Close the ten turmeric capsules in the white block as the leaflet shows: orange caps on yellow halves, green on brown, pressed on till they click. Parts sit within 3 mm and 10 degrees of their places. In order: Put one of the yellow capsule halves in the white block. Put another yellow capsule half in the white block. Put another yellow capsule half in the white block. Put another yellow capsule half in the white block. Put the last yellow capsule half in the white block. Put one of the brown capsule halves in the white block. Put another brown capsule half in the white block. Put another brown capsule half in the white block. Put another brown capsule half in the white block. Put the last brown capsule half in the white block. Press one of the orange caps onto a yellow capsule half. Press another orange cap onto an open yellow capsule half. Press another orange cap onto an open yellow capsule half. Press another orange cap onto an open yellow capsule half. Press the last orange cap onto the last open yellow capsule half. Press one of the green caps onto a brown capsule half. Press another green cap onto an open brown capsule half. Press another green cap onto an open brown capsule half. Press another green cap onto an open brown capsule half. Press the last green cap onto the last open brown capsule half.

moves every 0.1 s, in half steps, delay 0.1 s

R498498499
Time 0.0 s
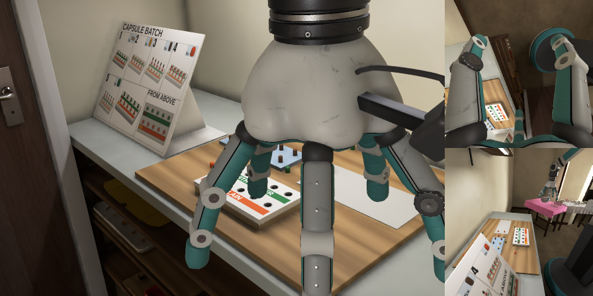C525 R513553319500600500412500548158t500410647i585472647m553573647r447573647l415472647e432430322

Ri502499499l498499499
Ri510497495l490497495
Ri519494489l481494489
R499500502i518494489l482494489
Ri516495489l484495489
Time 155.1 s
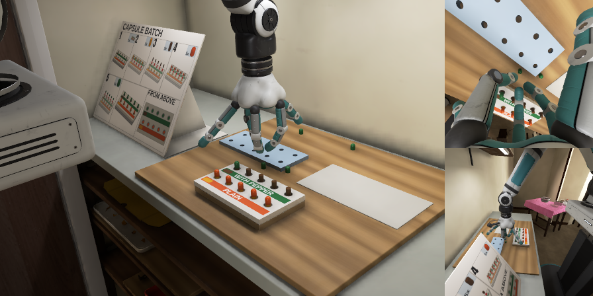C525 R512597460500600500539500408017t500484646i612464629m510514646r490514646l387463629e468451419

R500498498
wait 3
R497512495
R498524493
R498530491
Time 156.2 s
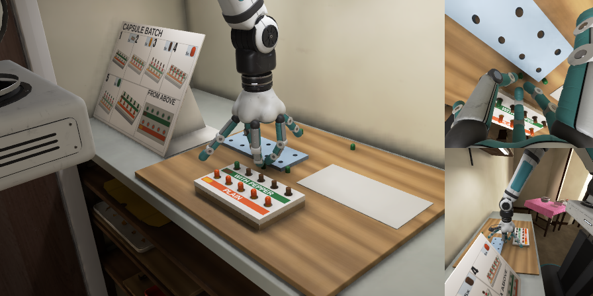C525 R511606459500600500539500408017t500484646i612464629m510514646r490514646l387463629e472457422

R500512498
R502506499
Rt500501500m499499500r500499500
R504498501t500504500m498496500r502497500
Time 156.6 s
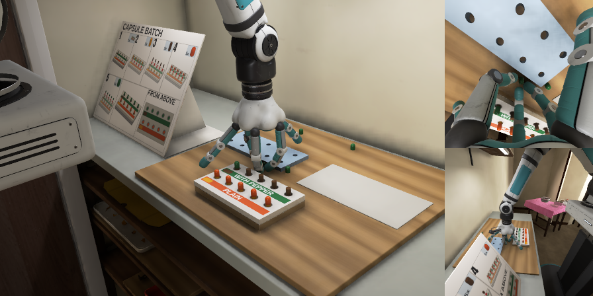C525 R511608459500600500539500408017t500484646i612464629m510514646r490514646l387463629e473458423

hold
R502498500t500504500m497496500r502497500
Rt500501500m500499500r500499500
Rt500503498i498501502m498497498r501498499l502501502
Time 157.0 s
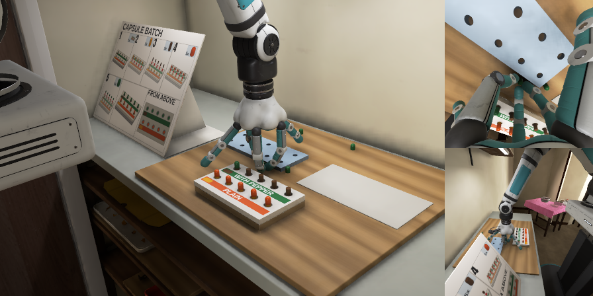C525 R512608460500600500539500408011t500487647i612464629m508512647r492511646l387463629e473458423

Rt500504497i496501504m499496497r501498498l505502505
Rt500505497i495502505m498495497r502497498l506502506
Rt500504499i494502505l506502505
Ri494502505
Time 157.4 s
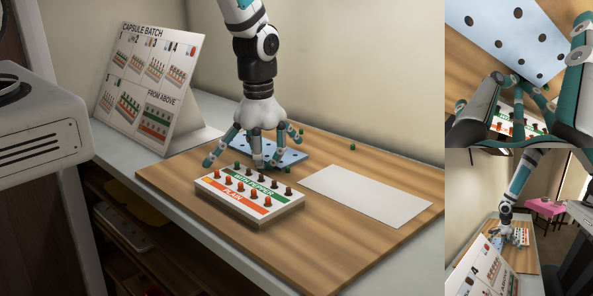C525 R512608460500600500539500408009t500488646i610465632m507511646r493509645l390465632e473458423

R499496496i494502505m498495498l504501503
R498496493i494502504r501500500l505501503
R494498492i496501502l505501503
R492498492l504501503
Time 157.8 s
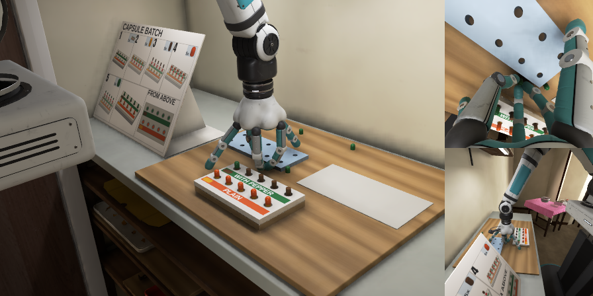C525 R511608459500600500539500408008t500488647i601467639m507511647r493508645l397467638e473458423

R494498492i497501502l504502503
R495500495t500503498i498501501m498496498l502501502
Rt500501499i499500500m499499499l500500499
Rt500499500i501500499m500501500r500501500l498499498
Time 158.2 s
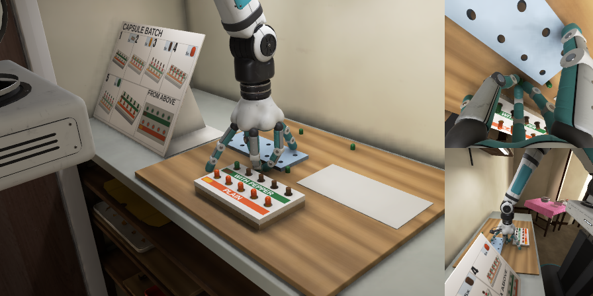C525 R510608459500600500539500408008t500488647i599468640m507512647r493508645l401468640e472457423

Rm501501500r499501500
Rt500499500
Rt500499500m501501500r499501500
Rt500496500m502503500r498503500
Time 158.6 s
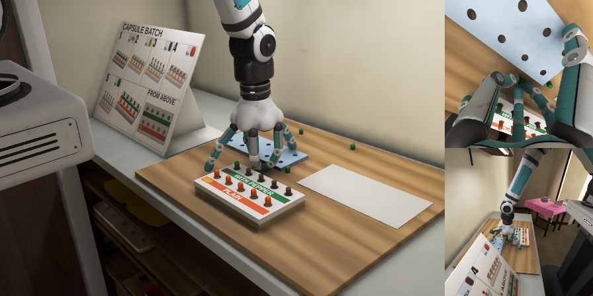C525 R510608459500600500539500408011t500487647i599468639m508512647r493509645l399467638e472457423

Rt500495500m503504500
Rt500496500r499502500
Rt500499500m501501500
hold
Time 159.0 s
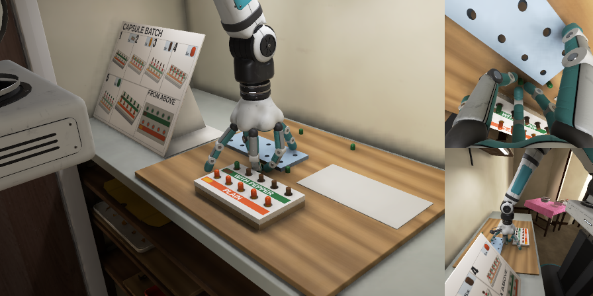C525 R510608459500600500539500408018t500482646i599468639m510516647r491512645l399467638e472457423

hold
R501482496
R501466496
R502458499t500499500i505498497r499501501l495498497
R503458503i509497494m500499500r499502501l492498494
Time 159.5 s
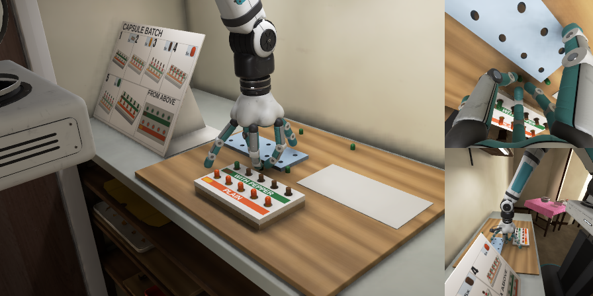C525 R510603458500600500539500408018t500483646i600468639m510516647r491512645l399467638e470454421

R504466501i510496493l491497493
R502476499i508497494r499502501l493498494
R500486498i505498496
hold
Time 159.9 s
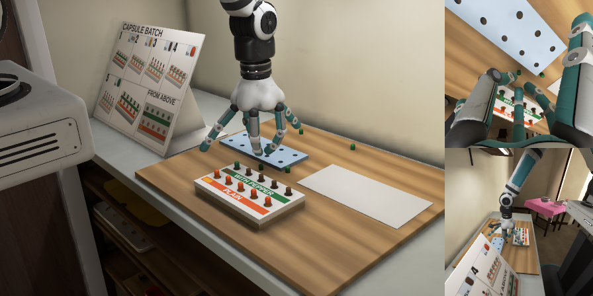C525 R511598459500600500539500408019t500482646i610464632m510515647r490513646l390464632e469451419

hold
Ri501500499l499500499
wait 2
R500510498
R500524498
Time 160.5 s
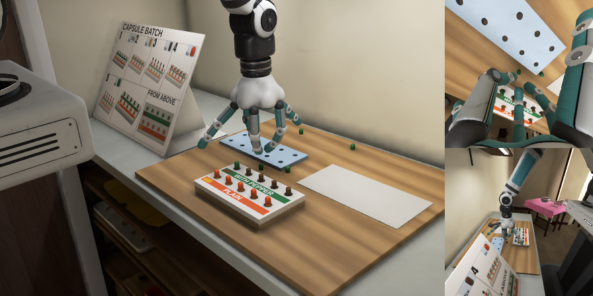C525 R511597459500600500539500408020t500482646i612464629m510515646r490514646l388464629e469451419

R500530498
R499530498t500502500m499499500r501499500
R499528498t500502499m499499499
R499526496t500505498i497501503m498496498r503497498l503501503
